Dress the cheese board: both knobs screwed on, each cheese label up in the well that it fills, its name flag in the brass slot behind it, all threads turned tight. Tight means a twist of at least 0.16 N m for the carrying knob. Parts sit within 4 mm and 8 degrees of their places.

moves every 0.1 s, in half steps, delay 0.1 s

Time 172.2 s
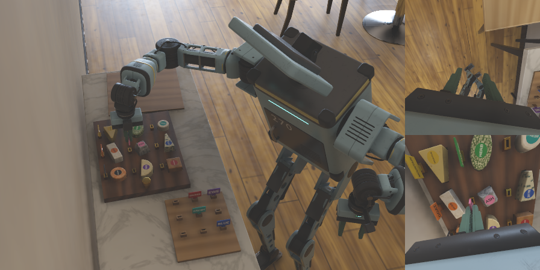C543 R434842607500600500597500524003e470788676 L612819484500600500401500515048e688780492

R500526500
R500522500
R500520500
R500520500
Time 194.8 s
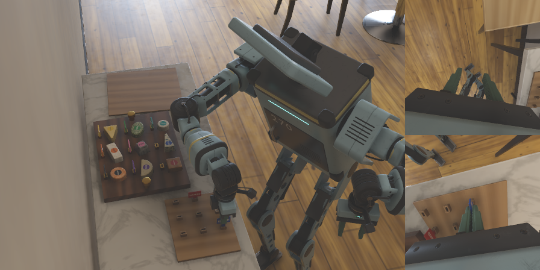C543 R521847521500600500522500402003e488794590 L612819484500600500401500515048e688780492

R457426565500530500500
R440456588500542500500
R430486602501548498500
R428500607501552498500
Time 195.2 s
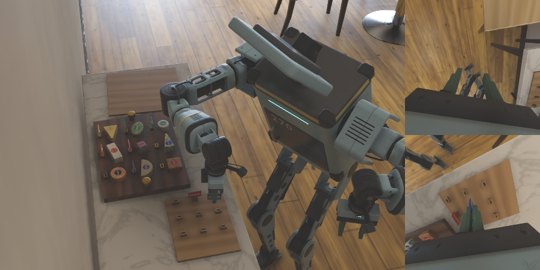C543 R511834535500600499498499400003e479786601 L612819484500600500401500515048e688780492

R428502607500552500500
R428502607502552501500
R428502607503552499500e468498621
R428502607501550498500e477496624
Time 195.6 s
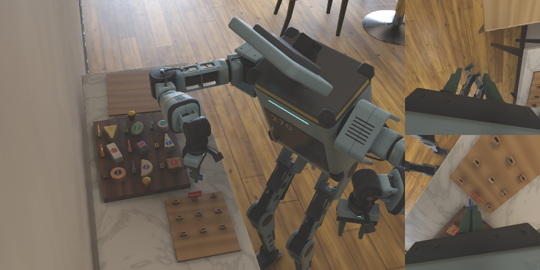C543 R496834558500600499461499408003e468787626 L613819484500600500401500515048e688780492

R428502607500550500500e487496626
R428502607502552501500
R428500607502552501500
R431500606500550500500
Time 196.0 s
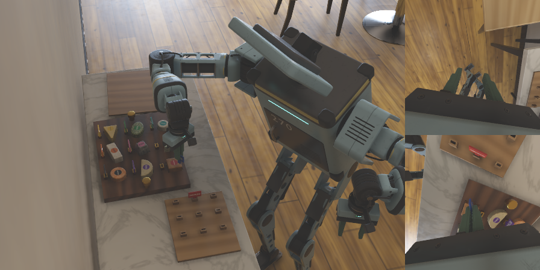C543 R481834581500600500429500429003e465787653 L612819484500600500401500515048e688780492

R431500606500550500500
R429502605501550498500
R430506602501548498500
R445520580502538501500
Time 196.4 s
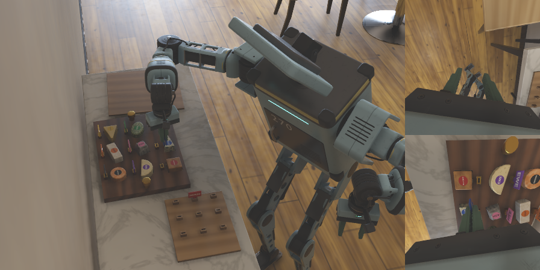C543 R466834604501600499408500460003e471786678 L612819484500600500401500515048e688780492

R464532553501526503500
R484526526
R495510509500504500500
hold
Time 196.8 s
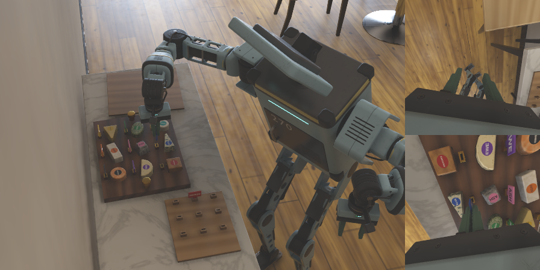C543 R460839614500600500403500475003e476787689 L612819484500600500401500515048e688780492

hold
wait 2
R501514498
R501526498
R500530500
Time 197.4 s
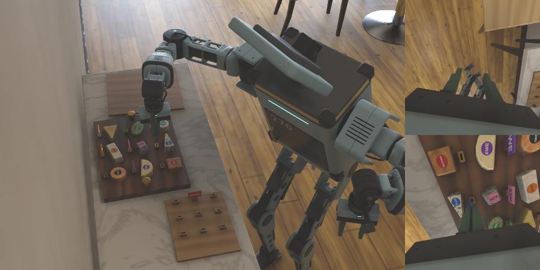C543 R460841614500600500403500476003e476787689 L613819484500600500401500515048e688780492

R500526500
R500524500
R500520500
R500518500
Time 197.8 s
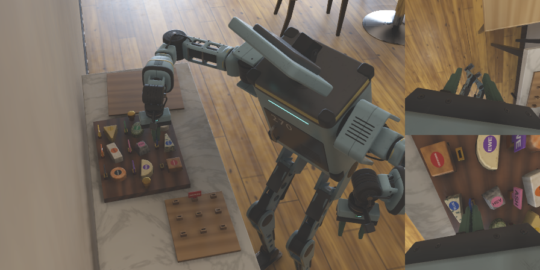C543 R460846614500600500403500476003e476788689 L612819484500600500401500515048e688780492

R501520498
hold
hold
R501500498
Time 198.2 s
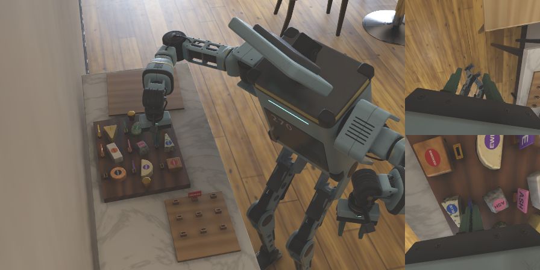C543 R460850614500600500403500476003e476789689 L612819484500600500401500515048e688780492

hold
R501500498500500500513
hold
hold
hold
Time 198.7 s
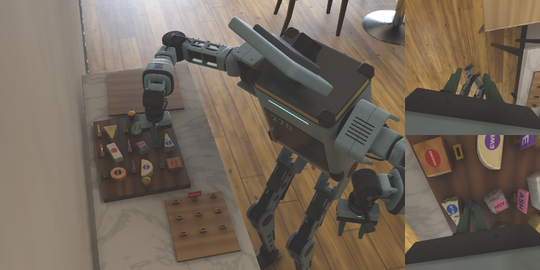C543 R460850614500600500403500475016e476789688 L612819484500600500401500515048e688780492

R499494502e500490500
R499464502
R503436493500494500500
R530450450500464500500
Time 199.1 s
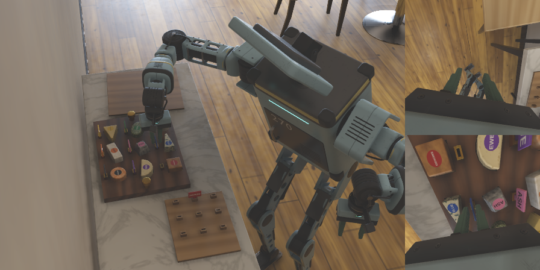C543 R460847614500600500403500476016e476787689 L612819484500600500401500515048e688780492

R556480406500434500503
R568498387500422500500
R566500391500424500500e466506390
R564500396500426500500e474502391
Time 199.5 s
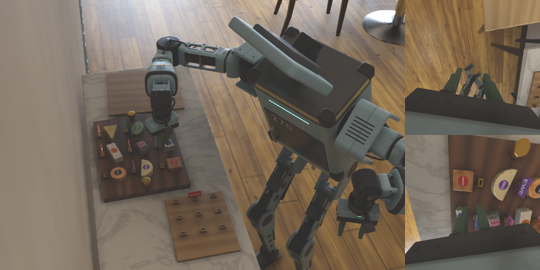C543 R469840598500600500420500440019e469788674 L612819484500600500401500515048e688780492

R563500398500426500500
R562500397500426500500
R562502397500428500500
R562500397500428500500
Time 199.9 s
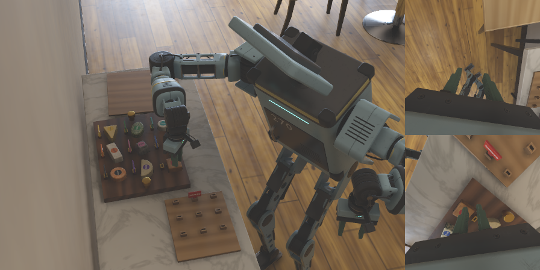C543 R482840575500600500464500407019e465789650 L612819484500600500401500515048e688780492

R562502402500430500500
R550512421500444500500e518500410
R535520443500460500500
R516514470498478499500
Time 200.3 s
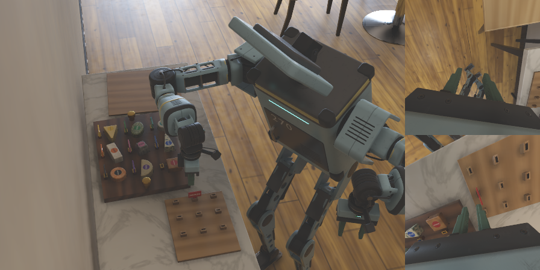C543 R495842554500600501516501401019e469790624 L613819484500600500401500515048e688780492

hold
hold
hold
R502512501
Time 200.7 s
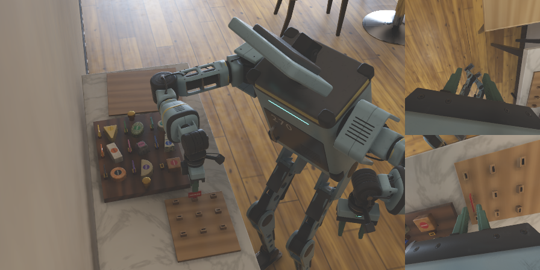C543 R497843551500600500522500403019e469791623 L612819484500600500401500515048e688780492

R502524501
R499528502
R499526502
R500526500
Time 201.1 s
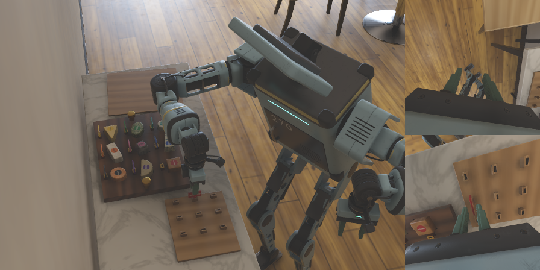C543 R497847551500600500522500402019e469793623 L612819484500600500401500515048e688780492

R500524500
R500520500
R500516500
hold
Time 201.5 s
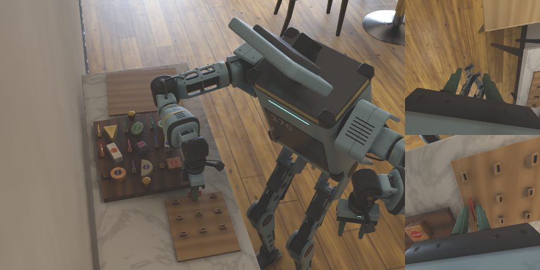C543 R497852551500600500522500402019e469795623 L612819484500600500401500515048e688780492

R500502500
R500500500500502500481
hold
hold
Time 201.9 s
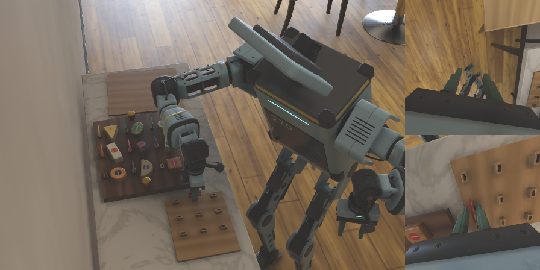C543 R497853551500600500521500402011e469796623 L612819484500600500401500515048e688780492

hold
hold
hold
R500460500
R497422503500504500500
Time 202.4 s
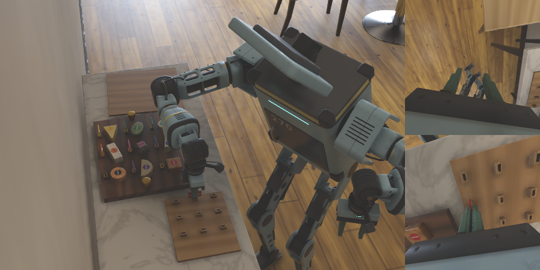C543 R497853551500600500521500402003e469796623 L612819484500600500401500515048e688780492

R483410521500524500500
R467426541500550500500
R451454554500568500500
R446482561500576500500
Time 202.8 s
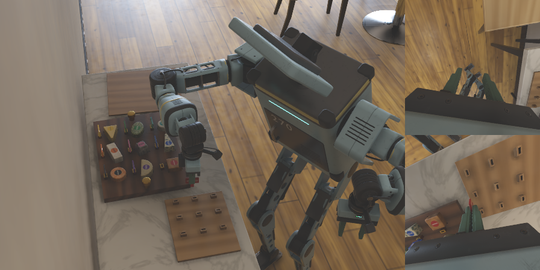C543 R493837556500600499503499400003e467788628 L613819484500600500401500515048e688780492

R446496562501576498500e489492571
R446500562500576500500e493492572
R446500561500578500500e496496569
R446502561500578500500e499500573
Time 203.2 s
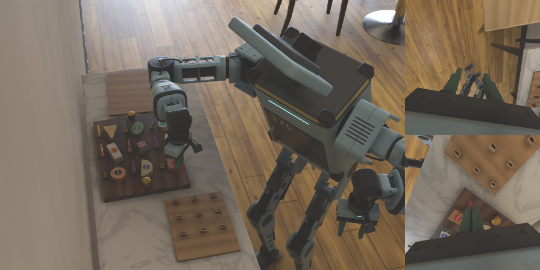C543 R482834569500600500449500414003e465787643 L612819484500600500401500515048e688780492

R446502561500578500500e503500570
R449506559500574500500e506500562
R457522550500562500500
R468532537502544501500
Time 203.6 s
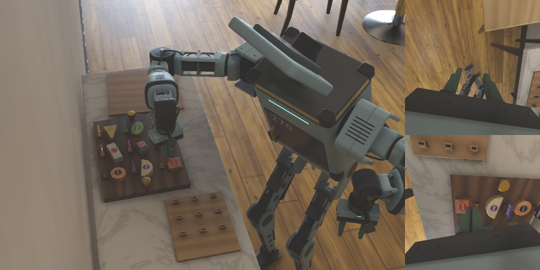C543 R469835583500600500408500461003e466787661 L612819484500600500401500515048e688780492

R484524519502524501500
hold
R500500500
hold
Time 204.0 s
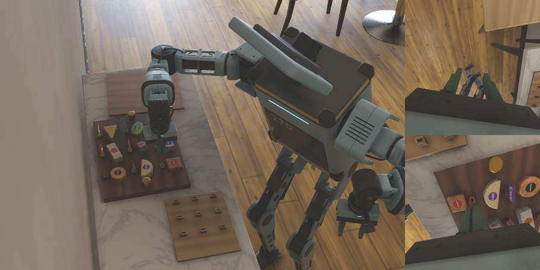C543 R467839587500600500403500476003e466788663 L613819484500600500401500515048e688780492

R500502500
R500514500
R500528500
R498530499
R500526500
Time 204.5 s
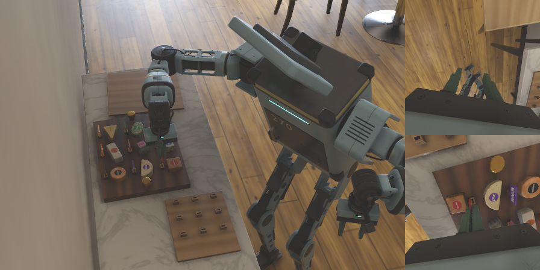C543 R467842587500600501403500476003e467789663 L612819484500600500401500515048e688780492

R500524500
R500522500
R500520500
R500518500
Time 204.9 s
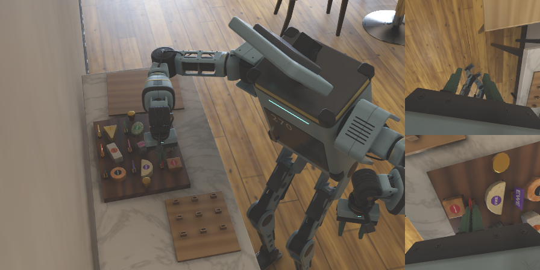C543 R466848587500600500403500476003e467791663 L612819484500600500401500515048e688780492

R500510500
R500504500
hold
hold
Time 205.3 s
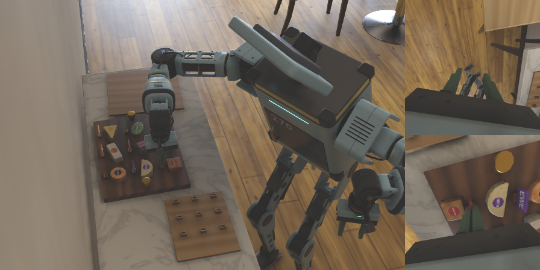C543 R467850587500600500403500476003e467792663 L613819484500600500401500515048e688780492

R500502500500500500513
hold
R500500500
hold
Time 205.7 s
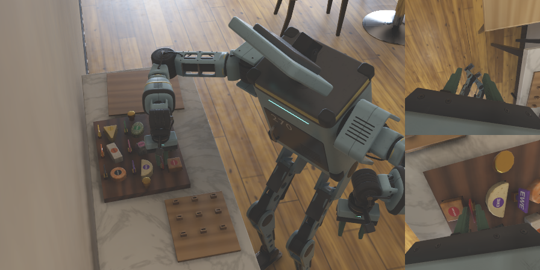C543 R467850587500600500403500476016e467792663 L612819484500600500401500515048e688780492

R500474500
R500432500
R497418531500500500511
R490438586500500500500
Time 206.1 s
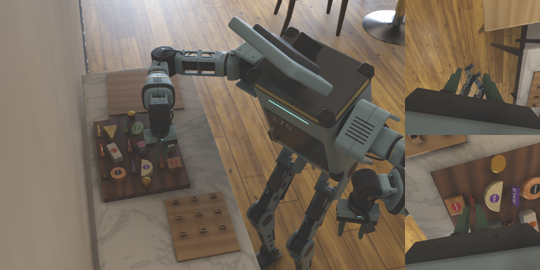C543 R466841587500600500403500475016e467790664 L612819484500600500401500515048e688780492

R485462627500500500519
R483472637
R484476633500500500509
R485478632
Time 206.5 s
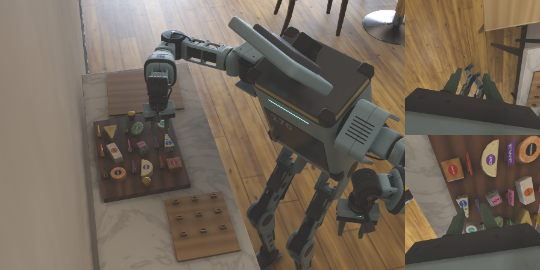C543 R464833613499600500403499476043e474786686 L612819485500600500401500515048e688780492

R485476632501500498508
R485476632
R485476632501500498505e585494580
R485478632e586502570
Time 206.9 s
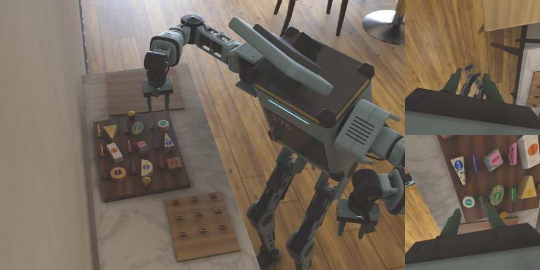C543 R460827645500600500403500475059e496782713 L612819484500600500401500515048e688780492

R483478631e584500559
R485476632e580498548
R487478622e569502538
R489482601e554488526
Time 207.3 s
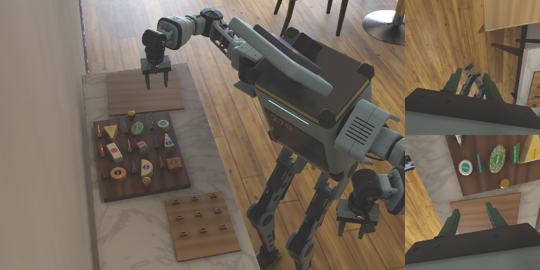C543 R457822672500600499403500475059e513782723 L613819484500600500401500515048e688780492

R491490567e535478514
R495494530
hold
hold
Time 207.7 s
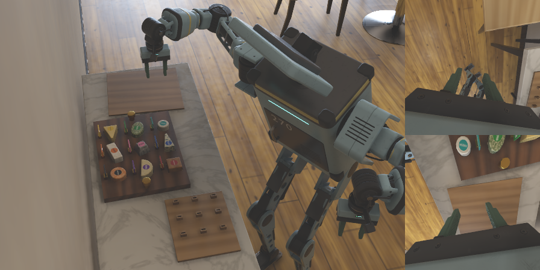C543 R456820681500600500403500475059e518779725 L613819484500600500401500515048e688780492

R501500498
hold
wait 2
R501500498
hold
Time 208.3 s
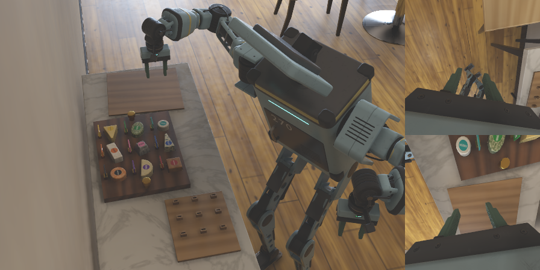C543 R456820681500600500403500475059e518779725 L612819484500600500401500515048e688780492

hold
hold
hold
hold
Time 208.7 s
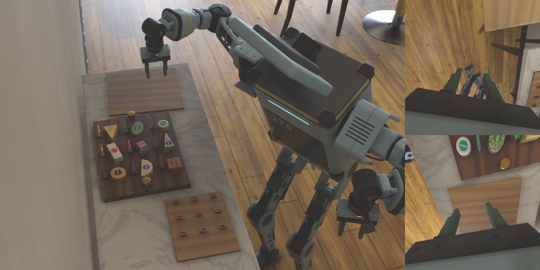C543 R457820681500600500403500475059e518779725 L612819484500600500401500515048e688780492

hold
hold
hold
hold
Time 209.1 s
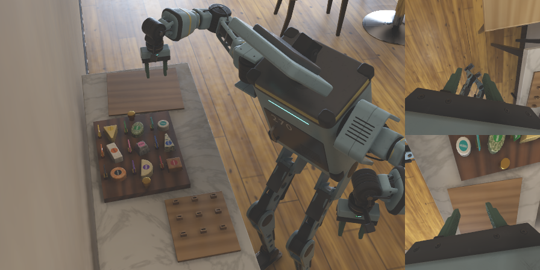C543 R457820681500600500403500475059e518779725 L612819484500600500401500515048e688780492

done
